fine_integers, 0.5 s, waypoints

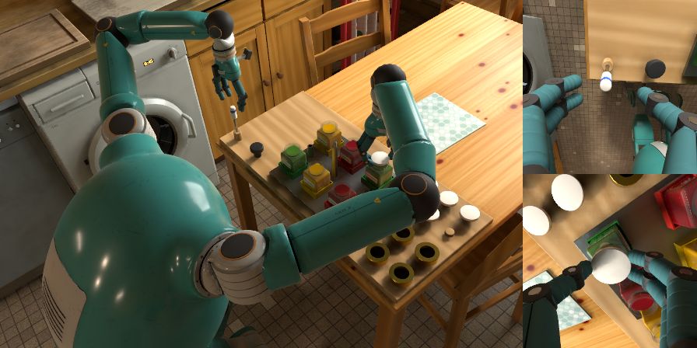R 589 -102 864, 0 0 -100, -86 50 0, 38, tips 0 -28 145, 12 27 146, -12 27 146. L 422 304 909, -1 1 -100, 0 -100 -1, 62, tips 0 40 145, 12 -39 146, -12 -39 146. Base. Camera -91 -668 1747, 35 60 -73, 79 -60 -11
58929,-10223,86370,-15652,27175,21,3764,0,-2758,14524,1151,2717,14629,-1152,2714,14630,42202,30368,90903,-31345,25,140,6198,0,4014,14516,1151,-3877,14626,-1152,-3911,14639,0,0,0

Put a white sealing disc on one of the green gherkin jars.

58930,-10223,85570,-15809,27163,-6,2303,0,-1955,14324,1152,2109,14524,-1151,2106,14525,42196,30372,90901,-31345,23,142,5714,0,3614,14516,1152,-3477,14626,-1152,-3511,14639,-20,7,-1
